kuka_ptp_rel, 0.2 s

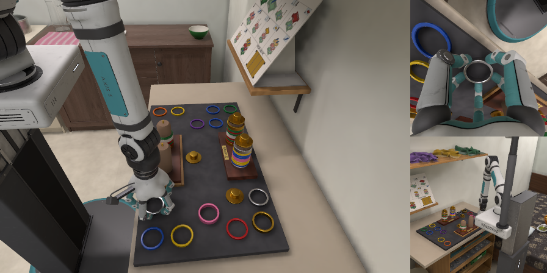R joints 30 44 128 -1 8 -101, 382 -185 855, 0 0 -100, 31 95 0, 54, tips 0 -35 146, 33 -11 146, 20 28 146, -21 29 146, -34 -12 146. Torso joints 807. Base. Camera 473 -573 1464, 10 73 -67, 99 -11 3

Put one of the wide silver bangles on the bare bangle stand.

PTP_REL {A1 0.04, A2 -1.19, A3 0.53, A4 0.05, A5 0.66, A6 -0.10}
GRIP(39.6)
